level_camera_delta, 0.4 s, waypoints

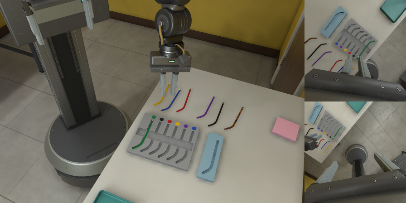R -200 328 531, 0 100 0, -84 0 -54, 110. L 48 551 557, -3 96 -28, -100 -6 -8, 19. Camera 1514, 0 73 68, 100 0 0

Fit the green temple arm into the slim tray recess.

R500500500 L433610452473544497499
